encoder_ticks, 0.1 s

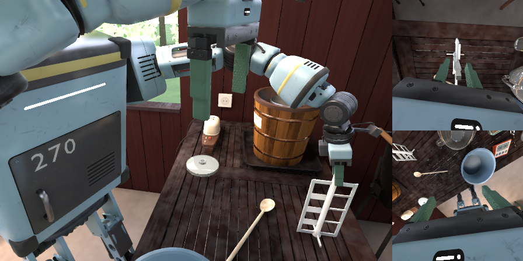R joints 125 -1 -73 64 -74 114 -108, 430 39 561, 0 0 -100, 0 -100 0, 110. L joints -62 145 41 59 118 -53 24, 631 410 244, 23 5 -97, 18 -98 0, 37. Torso joints 502. Base. Camera 563 -253 675, -46 75 -47, 85 52 0
3469,2033,1221,2776,1201,3350,822,110,1343,3694,2516,2721,3390,1439,2320,37,502,0,0,2048

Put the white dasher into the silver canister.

3469,2033,1221,2776,1201,3350,823,110,1343,3694,2516,2721,3390,1439,2320,0,502,0,0,2048
